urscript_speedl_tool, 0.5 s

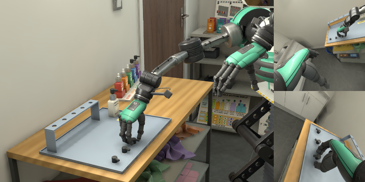R -29 613 1174, 0 100 0, -72 0 -70, 31, tips 15 24 124, 24 70 126, 6 69 125, -10 40 66, -21 39 60. L 272 362 981, 0 100 0, 99 0 16, 96, tips 15 12 123, 21 -106 124, 4 -106 125, -13 -107 122, -28 -104 102. Base. Camera 636, -1 34 94, 100 3 0

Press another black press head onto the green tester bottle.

speedl(in_tool([-0.002, 0.003, 0.000, 0.00, 0.00, 0.00]), a=5) # right
rq_move(212) # right
set_thumb([0.000, 0.014, 0.000]) # right
set_index([-0.001, -0.023, 0.000]) # right
set_middle([0.000, -0.016, 0.000]) # right
set_ring([0.000, 0.000, 0.000]) # right
set_little([0.000, 0.000, 0.000]) # right
speedl(in_tool([0.000, 0.000, 0.000, 0.00, 0.00, 0.00]), a=5) # left
rq_move(0) # left
set_thumb([0.000, 0.000, 0.000]) # left
set_index([0.000, 0.000, 0.000]) # left
set_middle([0.000, 0.000, 0.000]) # left
set_ring([0.000, 0.000, 0.000]) # left
set_little([0.000, 0.000, 0.000]) # left
set_base([0.000, 0.000, 0.000])
